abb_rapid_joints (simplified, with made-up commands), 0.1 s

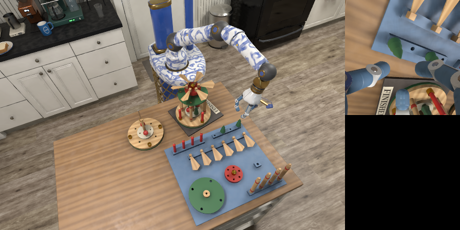R joints -36 57 -39 54 17 81 101, 631 131 138, -2 -27 -96, -7 -96 27, 36, tips 0 -26 147, 22 13 147, -22 13 146. Torso joints 572. Base. Camera 1164 -388 1033, -59 17 -79, 37 92 -8
MoveAbsJ [-35.8,56.7,-39.2,53.7,16.7,81.4,101.4], v10, fine, tool0;
g_MoveTo 35.8;
Set_thumb [0.0,-25.8,146.6];
Set_index [22.5,12.9,146.5];
Set_middle [-22.4,13.0,146.5];
Set_torso [571.8];
Set_base [0.0,0.0,0.0];

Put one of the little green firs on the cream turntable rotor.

MoveAbsJ [-37.1,59.4,-41.0,56.1,19.7,77.5,101.5], v300, fine, tool0;
g_MoveTo 36.0;
Set_thumb [0.0,-26.0,146.6];
Set_index [22.6,12.5,146.8];
Set_middle [-22.6,13.2,146.6];
